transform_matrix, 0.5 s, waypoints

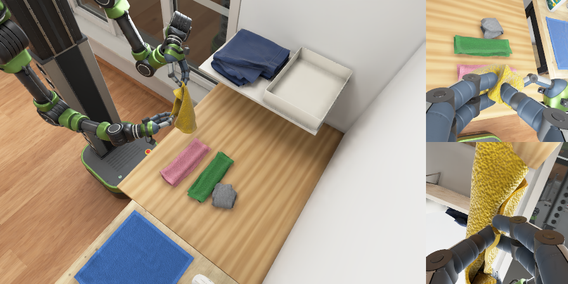R 517 90 269, 13 97 -20, -90 3 -44, 0, tips 0 -7 145, 12 4 147, -12 3 146. L 502 185 401, 60 -32 -73, -12 -94 31, 0, tips 0 9 146, 12 -8 147, -12 -7 147. Base. Camera 1077 -370 1241, -30 43 -85, 77 64 5
right matrix: 0.425 -0.896 0.125 0.517 -0.232 0.026 0.972 0.090 -0.875 -0.442 -0.197 0.269; gripper: 0.000; thumb: 0.000 -0.007 0.145; index: 0.012 0.004 0.147; middle: -0.012 0.003 0.146
left matrix: 0.789 -0.121 0.602 0.502 0.099 -0.942 -0.319 0.185 0.606 0.312 -0.732 0.401; gripper: 0.000; thumb: 0.000 0.009 0.146; index: 0.012 -0.008 0.147; middle: -0.012 -0.007 0.147
base: 0.000 0.000 0.000

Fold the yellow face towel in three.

right matrix: 0.588 -0.803 0.098 0.546 -0.381 -0.167 0.909 0.048 -0.714 -0.572 -0.404 0.310; thumb: 0.000 0.024 0.125; index: 0.012 -0.022 0.132; middle: -0.012 -0.019 0.133
left matrix: 0.679 -0.310 0.666 0.504 -0.029 -0.917 -0.397 0.176 0.734 0.251 -0.632 0.387; thumb: 0.000 -0.007 0.139; index: 0.012 0.005 0.142; middle: -0.012 0.006 0.141
base: -0.001 0.000 0.000
